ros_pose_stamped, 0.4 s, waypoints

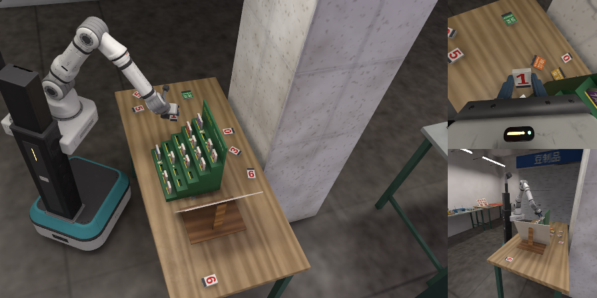R 202 -501 172, 59 -13 -80, 10 -97 23, 37. Base. Camera -1071 -1005 1572, 63 11 -77, 30 -95 11
pose: {position: {x: 0.2023, y: -0.5010, z: 0.1723}, orientation: {x: 0.944, y: 0.082, z: 0.305, w: 0.096}}
gripper: {position: 0.0367}
base: {forward: 0.0000, left: 0.0000, turn_left: 0.000}

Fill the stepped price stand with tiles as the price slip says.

pose: {position: {x: 0.0823, y: -0.4985, z: 0.1814}, orientation: {x: 0.898, y: -0.108, z: 0.394, w: 0.161}}
gripper: {position: 0.0000}
base: {forward: -0.0002, left: 0.0000, turn_left: 0.001}
